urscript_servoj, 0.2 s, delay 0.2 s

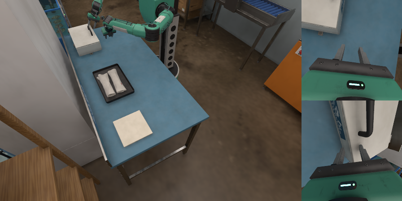R joints 102 56 -108 112 -116 64 -25, 643 -283 93, 52 0 -85, 85 0 52, 47. L joints 102 44 -99 105 116 -60 -36, 571 92 166, 0 -53 -85, -100 1 0, 44. Torso joints 537. Base. Camera 865 1416 967, -28 -53 -80, -88 48 -1
servoj([1.7749, 0.9724, -1.8911, 1.9603, -2.0227, 1.1102, -0.4440]) # right
rq_move(146) # right
servoj([1.7814, 0.7675, -1.7207, 1.8306, 2.0276, -1.0496, -0.6207]) # left
rq_move(153) # left
set_torso([0.537])
set_base([0.000, 0.000, 0.0000])

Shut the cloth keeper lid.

servoj([1.7982, 0.9808, -1.8782, 1.9782, -1.9894, 1.1428, -0.4552]) # right
rq_move(133) # right
servoj([1.7980, 0.7828, -1.7217, 1.8564, 2.0202, -1.0646, -0.6028]) # left
rq_move(125) # left
set_base([0.000, 0.000, -0.0001])
